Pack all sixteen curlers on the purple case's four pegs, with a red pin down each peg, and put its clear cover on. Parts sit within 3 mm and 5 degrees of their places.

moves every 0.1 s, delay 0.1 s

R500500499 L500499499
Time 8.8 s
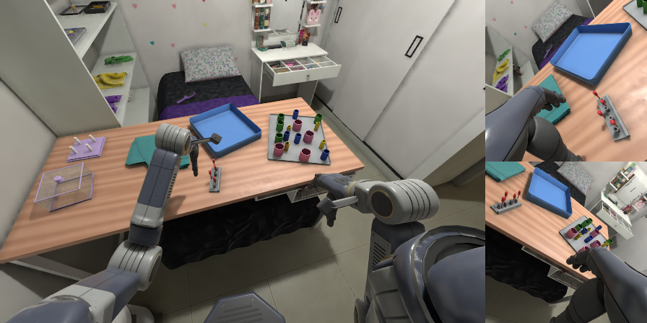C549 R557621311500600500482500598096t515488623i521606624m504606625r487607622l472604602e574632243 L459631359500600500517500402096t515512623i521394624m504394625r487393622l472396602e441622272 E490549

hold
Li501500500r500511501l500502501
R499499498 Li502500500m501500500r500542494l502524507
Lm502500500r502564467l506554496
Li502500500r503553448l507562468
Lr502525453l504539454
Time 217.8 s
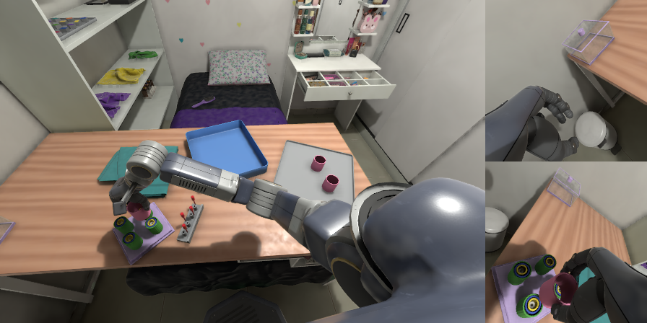C549 R420631314501600499401501511043t515517624i524576625m506574625r490543556l478542551e517610310 L358626241500600500598500481029t514475624i524431625m506431625r490460566l479461560e424630199 E474549

R461508492500492501500
R477511496500495501500
R491512499
R499508500500499502500
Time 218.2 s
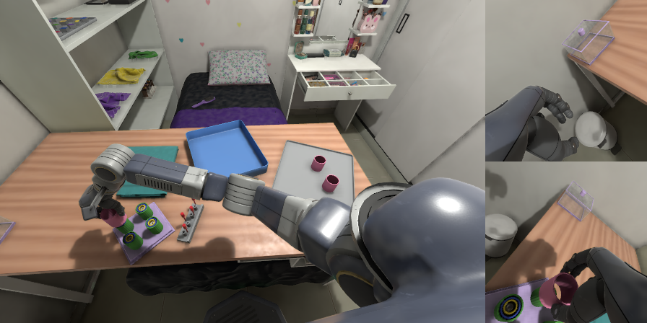C549 R403634310501600499400501499043t515517624i524576625m506574625r490543556l478542551e504602308 L358626241500600500598500481029t514475624i524431625m506431625r490460566l479461560e425630199 E474549

hold
R502499501
hold
hold
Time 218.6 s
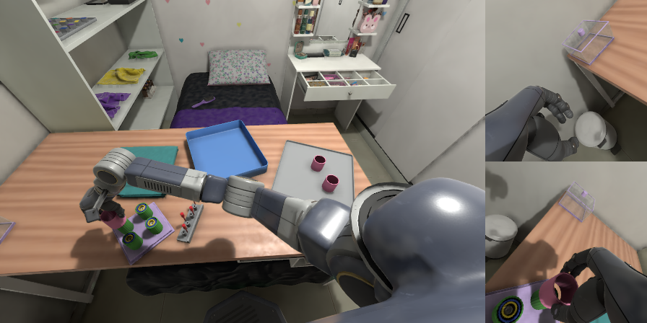C549 R402636310500600499400500498043t515517624i524576625m506574625r490543556l478542551e503603307 L358626241500600500598500481029t514475624i524431625m506431625r490460566l479461560e424630199 E474549

hold
R502499500
R503499500
hold
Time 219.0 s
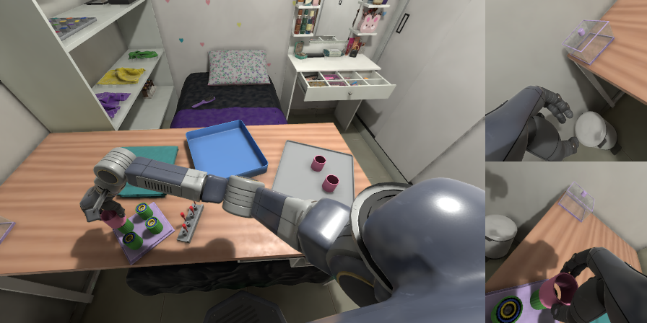C549 R402636311500600499400500498043t515517624i524576625m506574625r490543556l478542551e504603307 L358626241500600500598500481029t514475624i524431625m506431625r490460566l479461560e424630199 E474549

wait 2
R501500499
R502503500
R502506500
R502508500
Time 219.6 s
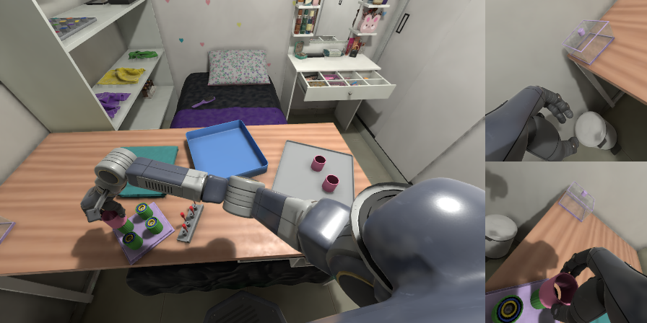C549 R403637311500600499400500498043t515517624i524576625m506574625r490543556l478542551e504603307 L358626241500600500598500481029t514475624i524431625m506431625r490460566l479461560e424630199 E474549

R501512499
R501517499500500499500
R501522500
R501524501499500500500
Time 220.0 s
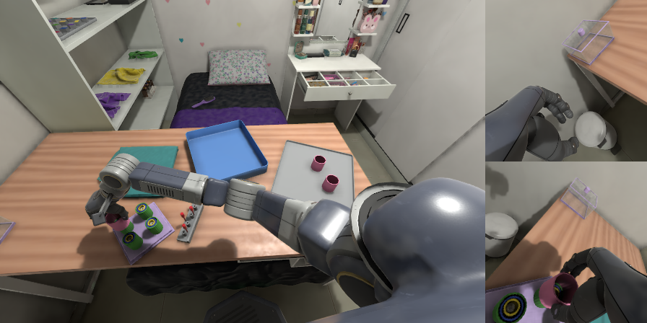C549 R402642311500600499400500498043t515517624i524576625m506574625r490543556l478542551e504605306 L358626241500600500598500481029t514475624i524431625m506431625r490460566l479461560e424630199 E474549

R501520500
R501512499500500500500t502509498i499495499m500496499
R502506499t501503500i500498500m500499500
Rt500499500i500501500m500501500
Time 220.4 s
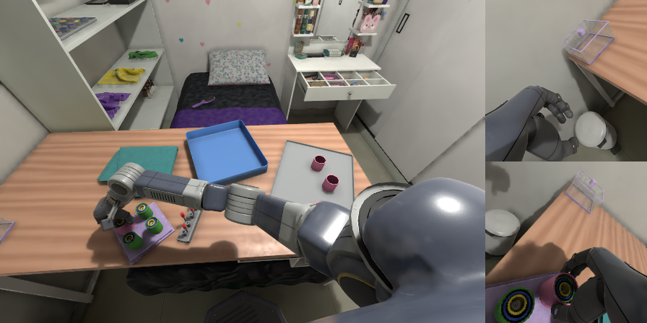C549 R402651311501600498400501498043t515517624i524576625m506574625r490543556l478542551e505607304 L358626241500600500598500481029t514475624i524431625m506431625r490460566l479461560e424630199 E474549

R501500500t499498500i500502500m500502500
Rt499497500i500504500m500504500
Rt500496500i500505500m500505500
Rt500494500i500507500m500508500r500498504l501498502
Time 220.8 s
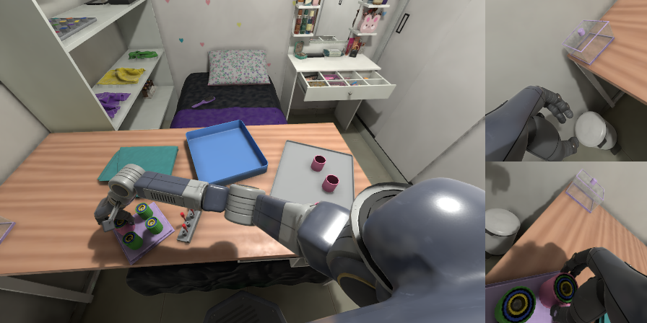C549 R402652311501600499400501498047t515515624i524578625m506577625r490543556l478542551e504607303 L358626241500600500598500481029t514475624i524431625m506431625r490460566l479461560e424630199 E474549

Rr500499504l500499503
Rr500498507l501498506
R502497499t500499500
R502491499r500500504l500500503
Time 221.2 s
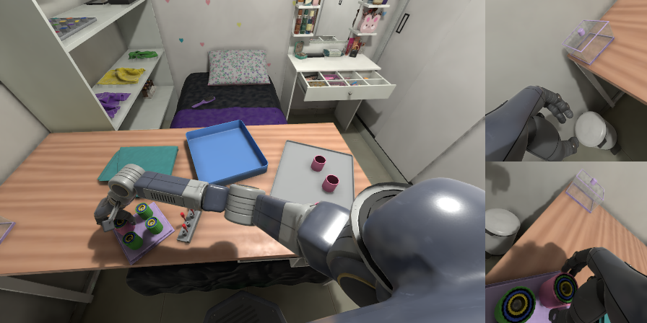C549 R402652311501600499400501498060t515509624i524584625m506584625r490541560l478540555e505607303 L358626241500600500598500481029t514475624i524431625m506431625r490460566l479461560e424630199 E474549

R503484500r500500502l500500502
R508475501r500500502l500500502
R517473503500501500500
R532482506500504500500r500500502e525509510
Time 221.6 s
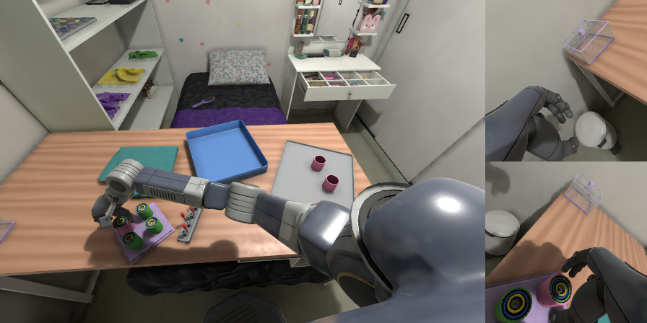C549 R404645311501600499400501498060t515509624i524585625m506584625r490541564l478539559e505607305 L358626241500600500598500481029t514475624i524431625m506431625r490460566l479461560e424630199 E474549

R545493508500507500500
R553498509500510500500
R556499510500512500500
R556500510500513499500
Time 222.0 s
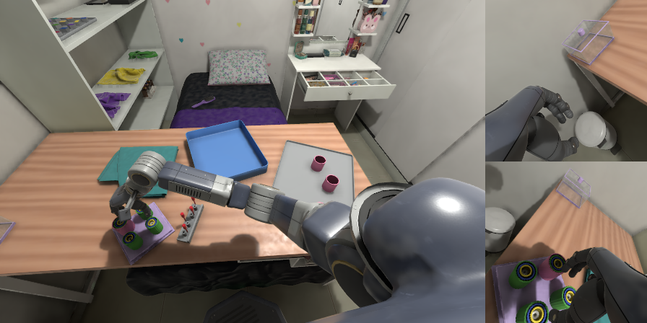C549 R421641315500600499400500508060t515509624i524585625m506584625r490541566l478539559e520614307 L358626241500600500598500481029t514475624i524431625m506431625r490460566l479461560e424630199 E474549

R556500510500513499500
R556500510500513499500
R556501510500513499500
R557501510500513499500e530517470
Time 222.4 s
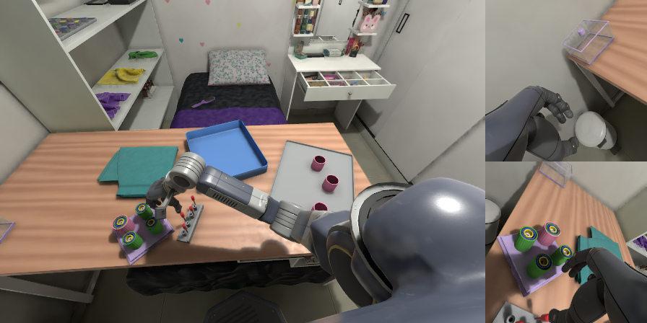C549 R445640319500600499404500527060t515509624i524585625m506584625r490541566l478539559e537625298 L357626241500600500598500481029t514475624i524431625m506431625r490460566l479461560e424630199 E474549

R557500510500512499500
R556500510500512499500
R556501510499513499500
R556501510500513499500
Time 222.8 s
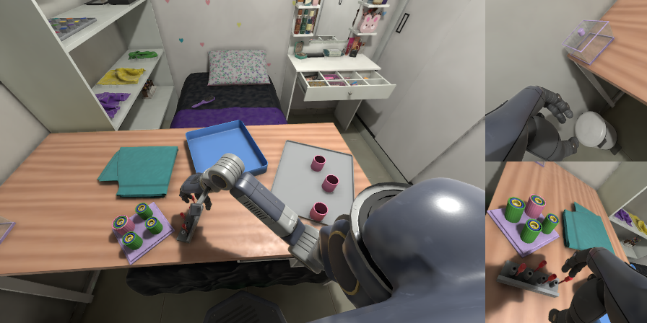C549 R468640324499600499411500545060t515509624i524585625m506584625r490541566l478539559e548632283 L357626241500600500598500481029t514475624i524431625m506431625r490460566l479461560e424630199 E474549

R556501510500513499500
R557501510500513499500
R557501510500513499500
R556501510500513499500
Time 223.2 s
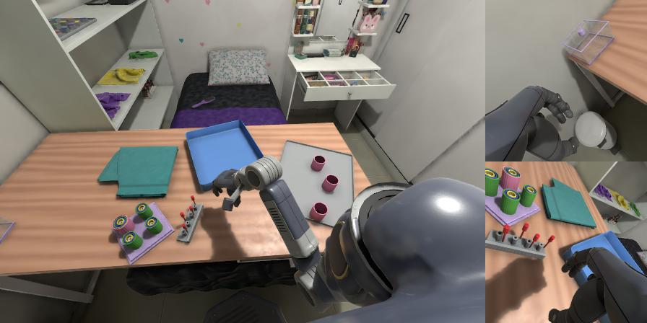C549 R493640329499600499422500562060t515509624i524585625m506584625r490541566l478539559e549636264 L357626241500600500598500481029t514475624i524431625m506431625r490460566l479461560e424630199 E474549

R556500509500513499500
R557500506500512500500
R557501503500512500500
R556501500500513499500
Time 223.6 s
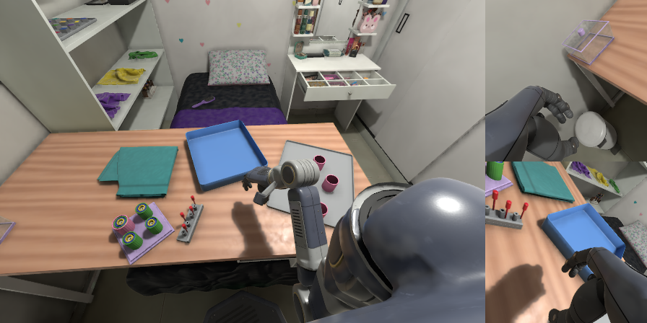C549 R517640333499600500435500576060t515509624i524585625m506584625r490541566l478539559e545636255 L357626241500600500598500481029t514475624i524431625m506431625r490460566l479461560e424630199 E474549

R556500498500513499500
R557500495500512499500
R556500492500512500500
R555500489500512500500
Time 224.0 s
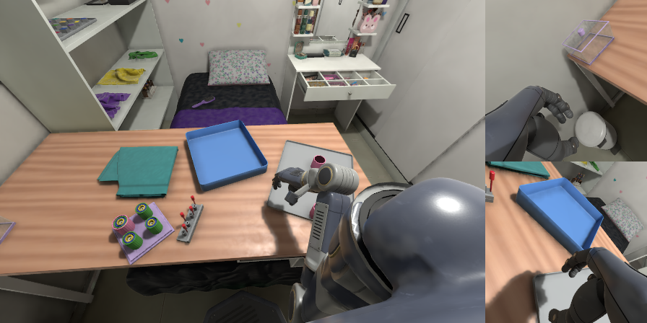C549 R541641332500600500451500587060t515509624i524585625m506584625r490541566l478539559e541635253 L357626241500600500598500481029t514475624i524431625m506431625r490460566l479461560e424630200 E474549

R554501487500512499500
R549504486500511499500
R540507487500509500500
R525511492499505500500
